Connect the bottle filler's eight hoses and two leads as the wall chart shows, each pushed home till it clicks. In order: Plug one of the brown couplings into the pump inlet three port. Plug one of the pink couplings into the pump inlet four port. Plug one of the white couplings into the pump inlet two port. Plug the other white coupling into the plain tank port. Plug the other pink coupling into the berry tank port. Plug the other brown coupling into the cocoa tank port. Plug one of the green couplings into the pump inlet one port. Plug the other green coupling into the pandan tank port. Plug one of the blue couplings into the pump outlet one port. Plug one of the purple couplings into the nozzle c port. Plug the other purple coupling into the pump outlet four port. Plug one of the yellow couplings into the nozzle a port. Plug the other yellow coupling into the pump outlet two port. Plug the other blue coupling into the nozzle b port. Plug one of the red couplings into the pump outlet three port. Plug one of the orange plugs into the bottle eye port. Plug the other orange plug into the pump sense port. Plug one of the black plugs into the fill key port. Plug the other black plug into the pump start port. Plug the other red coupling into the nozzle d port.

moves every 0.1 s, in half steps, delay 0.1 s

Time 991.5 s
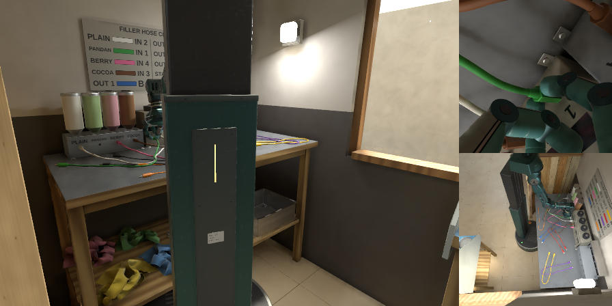C515 R412564556473591533443458570022t500529606i512507650m488507650e454495495

Ri511506497m489506497
Rt500500501i510506500m490506500
Ri502501503m498501503
Ri498499505m502499505
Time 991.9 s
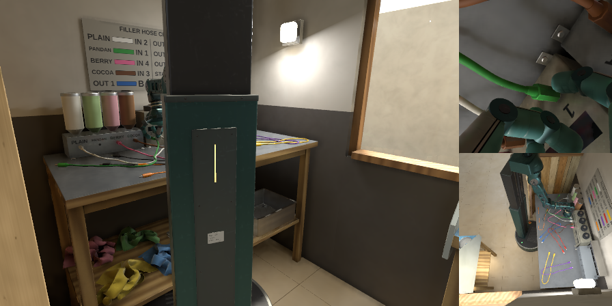C515 R411564556473590533443457570039t500529606i523514647m477513647e453495496

Ri495497504m504497504
hold
hold
hold
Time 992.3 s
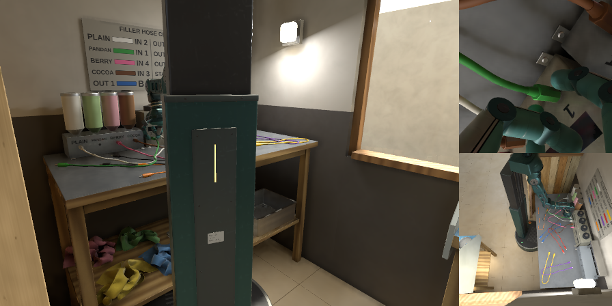C515 R411564556473590533443457570036t500529607i521512652m478513652e453495495

R511502486
R519504477
R515502483
R504500494
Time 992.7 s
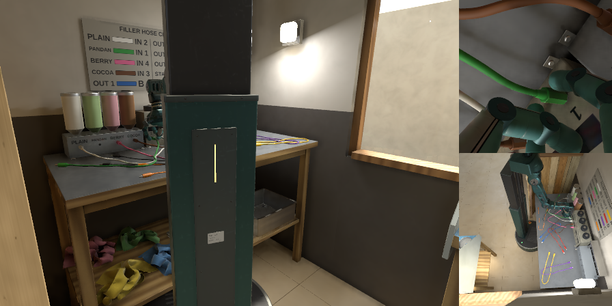C515 R413565554473591533443458570035t500529607i520512652m479512652e455496493

hold
hold
hold
hold
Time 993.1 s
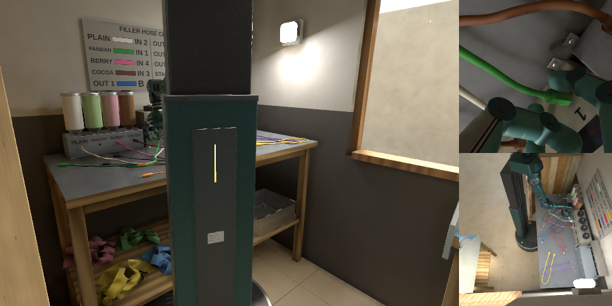C515 R414565553473590533443457570035t500529607i520512652m479512652e456496492

Ri484491496m515491498
Rm516491497
Ri484491495m517490495
Ri485492495m512493495
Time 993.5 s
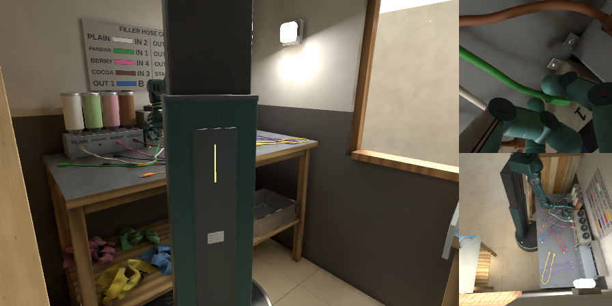C515 R414565553473590533443457570020t500529607i511506650m489507651e456496492

Ri483490492m518489490
Ri483490491
hold
R500500500t500500499
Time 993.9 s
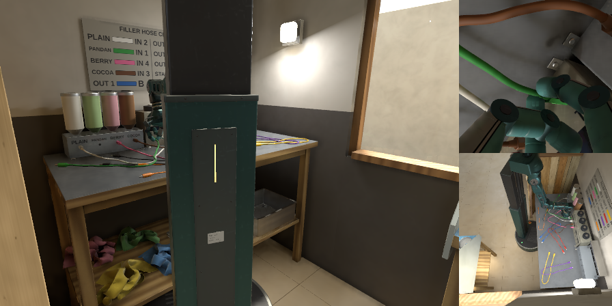C515 R414565553473590533443457570017t500529607i509505652m490506653e456496492

hold
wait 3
R494500510494498506500
R487498520492498510500
R483496525500500504500
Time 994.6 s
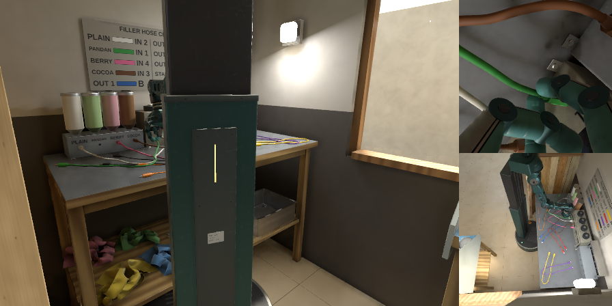C515 R414565553471591530443459571017t500529606i509505652m490506653e456496493

R477494529510500494500
R471492531514500489500
R467492535514500491500
R467492537508500502500
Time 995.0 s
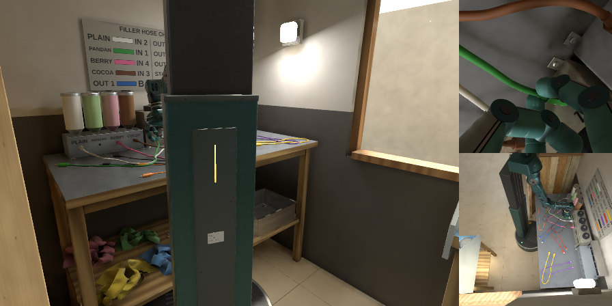C515 R413565554477592532441460570017t500529606i508505652m490506653e453495495

R469492539499500514500
R468492543495498518500
R466492545497498516500
R469492539506500504500
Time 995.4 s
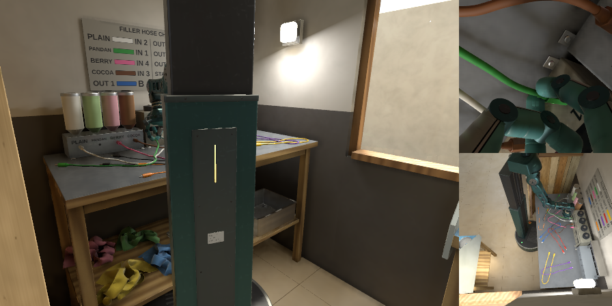C515 R413565555472592528443461572017t500529606i508505652m490506652e453494497

R467494537516498495500
hold
R469494535508498506500
R477496527
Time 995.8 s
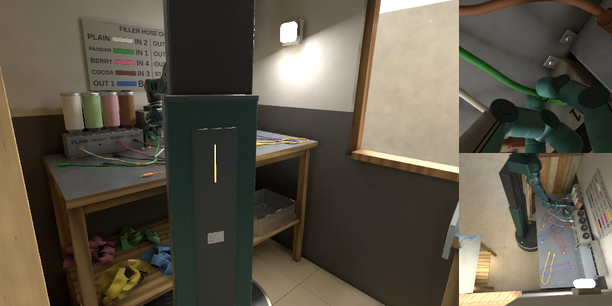C515 R413565555476592531441461571017t500529606i508505652m490506652e452494497

R487498518
R494500510
R498502504504500502500
R498502502
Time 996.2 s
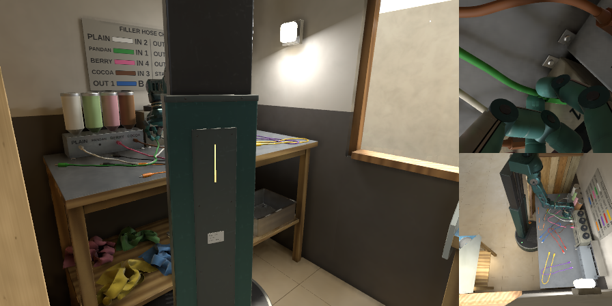C515 R413565554473591532442458570017t500529606i508505652m490506653e454495495

hold
hold
Ri511507499m488507500
Rm489507499
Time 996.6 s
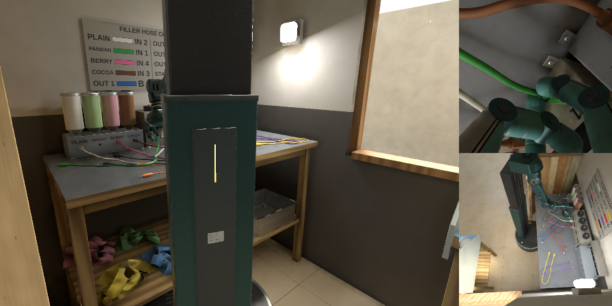C515 R413565554473590533443457570017t500529606i509505652m490506653e455496494

Ri511507498m489507498
Ri511506500m490505500
Ri504503502m497502501
Ri501500502m500500501
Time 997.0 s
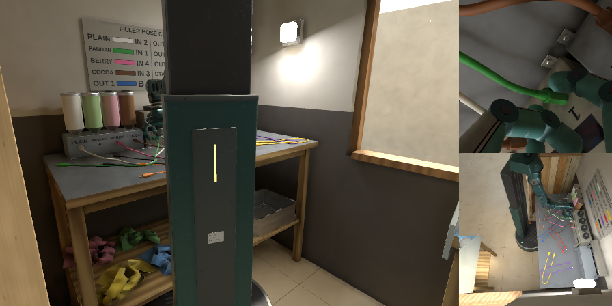C515 R412565555473590533443457570037t500529606i522512650m477513651e455496494

Rm503498501
hold
hold
hold
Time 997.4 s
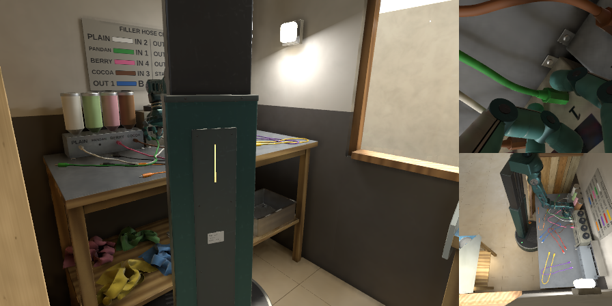C515 R413565555473590533443457570035t500529606i521512652m479512652e455496494

R502482488506498506500
R501462470514494513500
R482456449516486513500
R456462432512478510500
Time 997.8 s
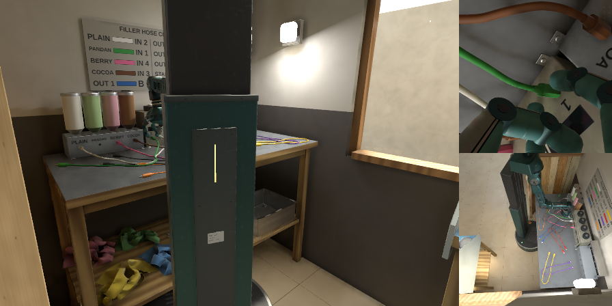C515 R412560551467587537443450565034t500529606i521512652m480512652e458498488

R439472426508474508500
R431478425506472508500
R429484427504470506500
R431488425502470504500
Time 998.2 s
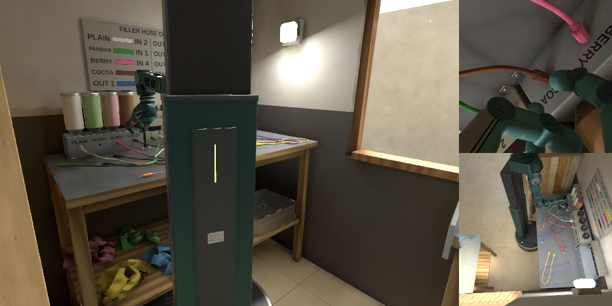C515 R398553534455582535435443550034t500529606i521512652m480512652e461500479

R429492423502470504500
R429494423500470502500
R429500423498470500500
R427504425498470500500
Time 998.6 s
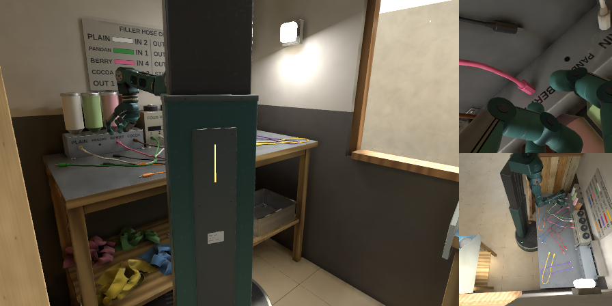C515 R383552517447581525426441533034t500529606i521512652m480512652e458500477

R427508425498470496500
R427512425496470494500
R429518425496470490500
R429522427496470488500
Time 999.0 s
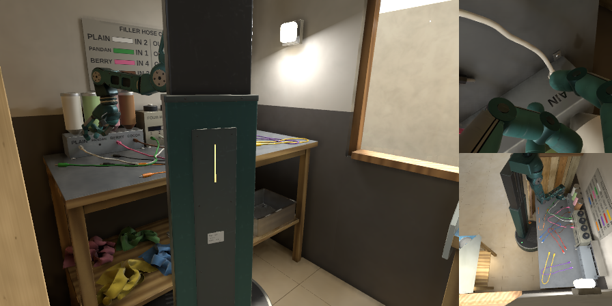C515 R366554500446583511418445517034t500529606i521512652m480512652e448497477

R429526429499472486500
R432528433499474484500
R448522446499480486500
R465516463498486490500
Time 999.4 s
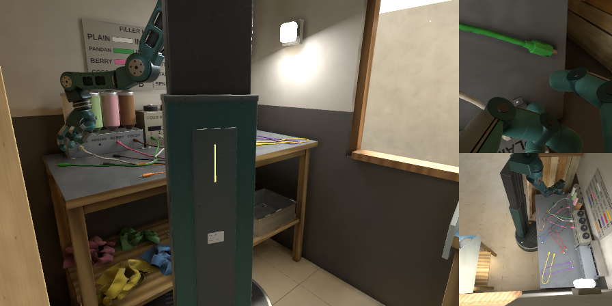C515 R352560485454589500411454500034t500529606i521512652m480512652e429489476

R485508481500492494500
hold
hold
hold
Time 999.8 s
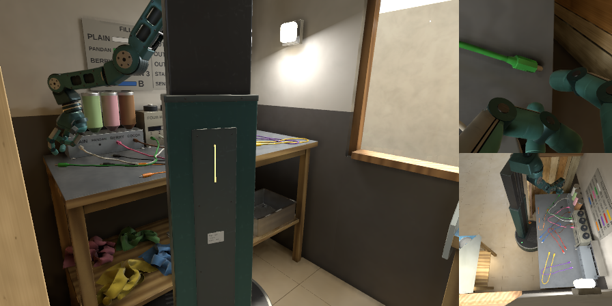C515 R348562481458591498410458496034t500529606i521512652m480512652e420484475

hold
hold
R508518500
R514534501
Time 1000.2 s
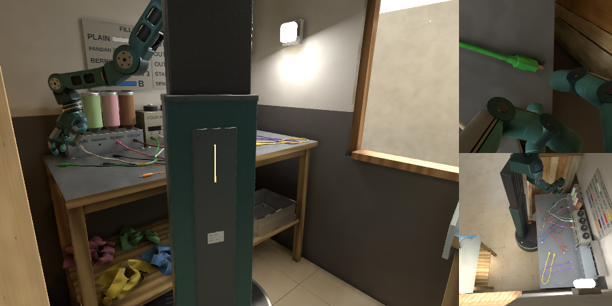C515 R349562482457590498410457496034t500529606i521512652m480512652e420484475

R514542501498502500500
R510542498
R506538498500500500500
R500528500
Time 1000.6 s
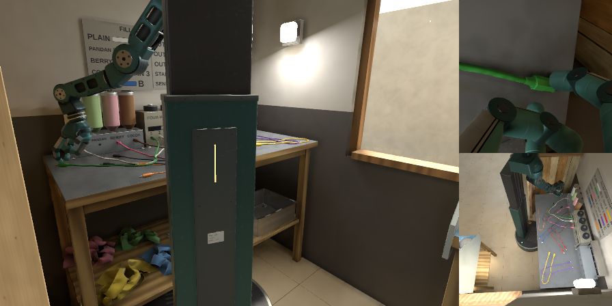C515 R352571481458591498409458497034t500529606i521512652m480512652e420483475

R500514500
hold
hold
hold
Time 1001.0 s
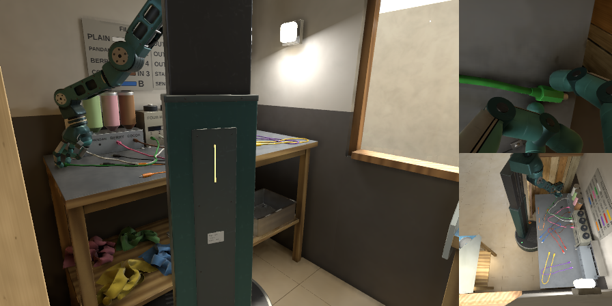C515 R351574481458591498410457496034t500529606i521512652m480512652e417481476

R500500500i491495500m509495500
Ri480488491m522487488
Ri477487487m523487486
Ri478487484m522487484
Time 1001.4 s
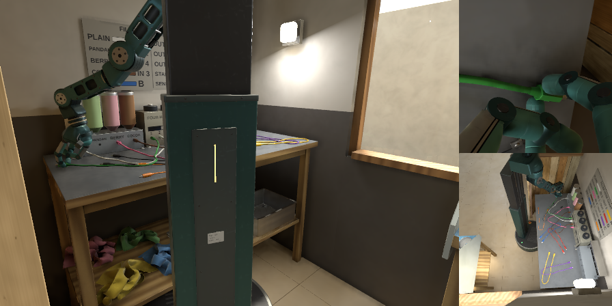C515 R351574481458591498410457496023t500529606i514508651m488507650e417481476

Ri478487484m522487483
hold
hold
hold
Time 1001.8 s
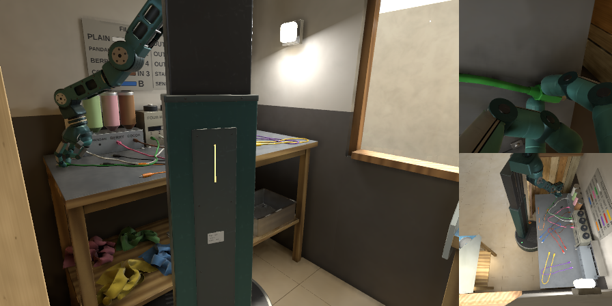C515 R351574481458591498410458496022t500529606i513508650m488507650e417481476

hold
R500474500500500502500
R502448502500502504500
R510434510500510510500
R519428519499518516500
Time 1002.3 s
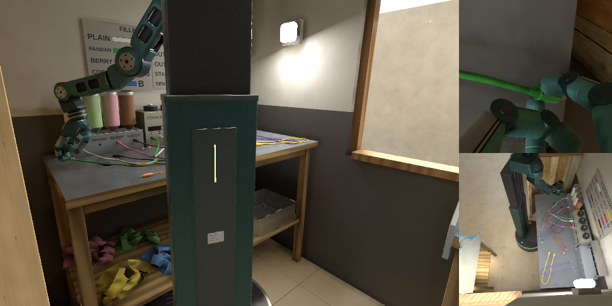C515 R352567482456590498410456498022t500529606i513508650m489507650e422485475

R535434535501536520500
R550444556503556522500
R559464568503570516500
R563486576502576506500
